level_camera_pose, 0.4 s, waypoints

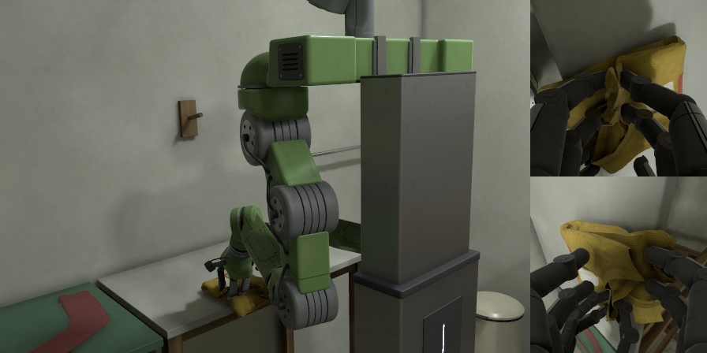R -34 541 1271, -56 70 45, 48 71 -51, 51, tips 18 -34 147, 18 32 146, -18 34 147, -18 -34 147. L -117 553 1238, -24 86 44, -42 -50 76, 2, tips 19 6 146, 18 -12 147, -18 -7 148, -18 8 148. Base. Camera 579, -1 20 98, 100 4 0
R492635568444570545548571449051t500500500i500500500m500500500r500500500 L471638560476586544458450576002t500500500i500500500m500500500r500500500 B500500500

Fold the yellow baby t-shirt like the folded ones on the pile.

R492635568444570545548571449057i500506501 L471638560476586544458450576000t499469479i500544468m500545464r500454464
